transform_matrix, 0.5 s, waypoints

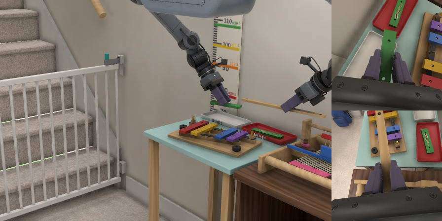R 321 -109 190, -11 72 -69, 99 15 0, 19. L 449 264 101, 17 -62 -77, -96 -28 0, 27. Base. Camera -933 -908 622, 64 71 -30, 74 -67 1
right matrix: -0.102 0.989 -0.107 0.321 0.682 0.148 0.716 -0.109 0.724 0.000 -0.690 0.190; gripper: 0.019
left matrix: 0.214 -0.961 0.174 0.449 -0.736 -0.276 -0.618 0.264 0.642 0.004 -0.767 0.101; gripper: 0.027
base: 0.000 0.000 0.000

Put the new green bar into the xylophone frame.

right matrix: -0.102 0.989 -0.106 0.321 0.682 0.147 0.716 -0.109 0.724 0.001 -0.690 0.191; gripper: 0.000
left matrix: 0.614 -0.594 0.519 0.376 -0.453 -0.805 -0.385 0.217 0.646 0.001 -0.763 0.104; gripper: 0.000
